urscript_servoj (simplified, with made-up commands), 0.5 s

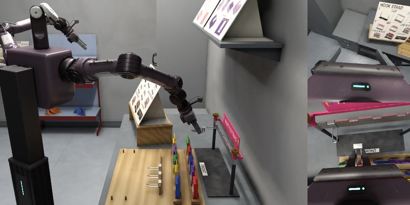R joints 31 106 -59 93 -44 -13 143, 372 -705 191, 26 -45 -85, -86 -51 0, 18. L joints 143 58 -121 97 -54 31 97, 587 220 510, 48 -50 -72, -72 -69 0, 110. Torso joints 850. Base. Camera -929 -1208 827, 81 48 -33, 51 -86 0
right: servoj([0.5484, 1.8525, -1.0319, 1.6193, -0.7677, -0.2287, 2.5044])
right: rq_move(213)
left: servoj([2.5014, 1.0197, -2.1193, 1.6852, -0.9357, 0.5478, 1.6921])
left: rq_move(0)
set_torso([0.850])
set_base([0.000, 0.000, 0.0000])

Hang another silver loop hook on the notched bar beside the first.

right: servoj([0.5718, 1.6497, -0.8378, 1.2709, -0.9099, -0.2212, 2.2596])
right: rq_move(231)
left: servoj([2.5043, 1.0244, -2.1197, 1.6879, -0.9379, 0.5484, 1.6903])
set_base([0.000, 0.000, 0.0005])
